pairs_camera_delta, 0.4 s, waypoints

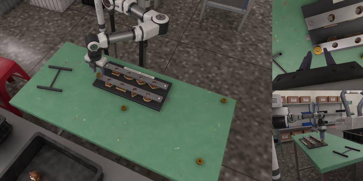R -212 -106 1227, -1 56 83, 90 36 -23, 39. Base. Camera 1023, 0 -58 -81

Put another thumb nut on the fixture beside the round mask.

position x=+0 y=+0 z=+0 | base forward=+3 left=+10 turn_left=+0.0
